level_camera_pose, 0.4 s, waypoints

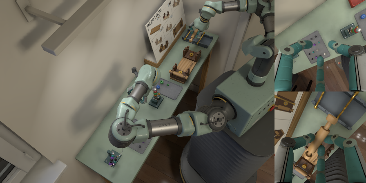R 250 1157 1186, -23 95 20, 83 30 -46, 22, tips 0 -22 146, 14 11 144, -14 11 144. L -111 1049 679, -30 93 21, 53 -2 85, 42, tips 0 29 147, 25 -14 147, -25 -14 146. Base. Camera 1309, -9 83 55, 99 11 0
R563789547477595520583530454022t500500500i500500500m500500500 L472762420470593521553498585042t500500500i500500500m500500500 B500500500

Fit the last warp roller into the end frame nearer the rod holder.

R561797538478597486591526531008t500507498i498496499m501496499
